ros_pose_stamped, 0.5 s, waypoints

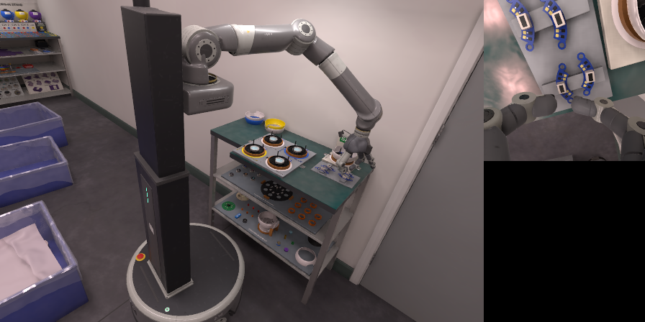R 612 -357 55, -1 0 -100, 99 -16 -1, 16, tips 0 -21 158, 30 124 157, 0 19 160, -30 125 157. Base. Camera -406 -824 674, 55 65 -53, 79 -60 9
pose: {position: {x: 0.6121, y: -0.3573, z: 0.0548}, orientation: {x: -0.761, y: -0.649, z: 0.002, w: 0.003}}
gripper: {position: 0.0163}
thumb: {thumb_x: 0.0000, thumb_y: -0.0211, thumb_z: 0.1575}
index: {index_x: 0.0303, index_y: 0.1241, index_z: 0.1572}
middle: {middle_x: 0.0000, middle_y: 0.0185, middle_z: 0.1601}
ring: {ring_x: -0.0303, ring_y: 0.1246, ring_z: 0.1569}
base: {forward: 0.0000, left: 0.0000, turn_left: 0.000}

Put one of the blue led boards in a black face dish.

pose: {position: {x: 0.6097, y: -0.3547, z: 0.0226}, orientation: {x: -0.757, y: -0.653, z: 0.001, w: 0.001}}
gripper: {position: 0.0160}
thumb: {thumb_x: 0.0000, thumb_y: -0.0209, thumb_z: 0.1575}
index: {index_x: 0.0303, index_y: 0.1241, index_z: 0.1569}
middle: {middle_x: 0.0000, middle_y: 0.0188, middle_z: 0.1602}
ring: {ring_x: -0.0303, ring_y: 0.1238, ring_z: 0.1573}
base: {forward: 0.0001, left: 0.0000, turn_left: 0.000}
